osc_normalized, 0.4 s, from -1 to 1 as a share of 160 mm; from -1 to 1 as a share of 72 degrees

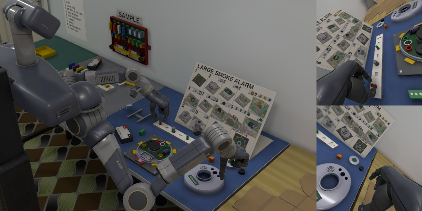R 428 -537 111, 0 0 -100, 100 0 0, 48, tips 15 3 125, 15 90 126, 6 43 74, -10 40 66, -21 39 60. L 577 -66 38, 2 -3 -100, -49 87 -4, 7, tips 15 -30 124, 15 -62 126, 7 -43 74, -10 -40 66, -22 -39 60. Base. Camera -545 -1124 1070, 61 59 -53, 69 -73 -1

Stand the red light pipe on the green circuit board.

[0.000, 0.000, 0.000, 0.000, 0.000, 0.000, -0.01, 0.000, 0.000, 0.000, 0.000, 0.000, 0.000, 0.000, 0.000, 0.000, 0.000, 0.000, 0.000, 0.000, 0.000, 0.000, 0.002, 0.000, -0.045, 0.000, 0.000, 0.000, 0.84, 0.000, 0.000, 0.000, 0.000, 0.000, 0.000, 0.000, 0.000, 0.000, 0.000, 0.000, 0.000, 0.000, 0.000, 0.000, 0.000, 0.000, 0.000]
